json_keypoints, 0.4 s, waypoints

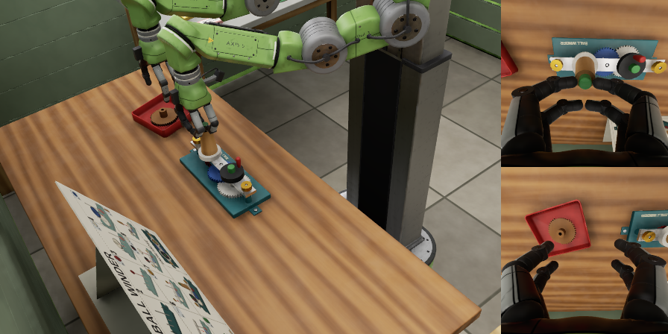R 483 -264 1000, 0 0 -100, 0 100 0, 90, tips 18 -53 146, 18 53 147, -18 53 146, -18 -53 146. L 499 -46 987, 0 0 -100, -1 100 0, 20, tips 18 18 131, 18 -17 131, -18 -9 128, -18 9 128. Base. Camera 903 921 1780, -36 -65 -67, -83 56 -10
{"right": {"points": [483.4, -264.3, 1119.6, 483.5, -319.1, 999.5, 483.2, -209.0, 999.7], "thumb": [18.2, -53.1, 146.0], "index": [18.4, 52.9, 146.6], "middle": [-18.4, 52.6, 146.3], "ring": [-18.4, -52.8, 146.4]}, "left": {"points": [498.7, -46.2, 1107.2, 498.9, -26.4, 987.2, 499.2, -65.9, 987.2], "thumb": [17.7, 18.2, 131.5], "index": [18.4, -17.4, 131.5], "middle": [-18.4, -9.3, 127.7], "ring": [-18.4, 8.9, 128.0]}, "base": [0.0, 0.0, 0.000]}

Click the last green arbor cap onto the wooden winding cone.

{"right": {"points": [483.7, -264.2, 1119.4, 483.9, -319.3, 999.4, 483.5, -208.8, 999.5], "thumb": [18.2, -53.2, 146.0], "index": [18.4, 53.3, 146.5], "middle": [-18.4, 53.1, 146.1], "ring": [-18.4, -53.2, 146.4]}, "left": {"points": [498.4, -45.6, 1109.3, 498.6, -24.3, 989.3, 498.8, -67.3, 989.3], "thumb": [18.7, 19.2, 131.3], "index": [18.4, -19.4, 130.4], "middle": [-18.4, -18.3, 129.7], "ring": [-18.4, 18.3, 130.7]}}
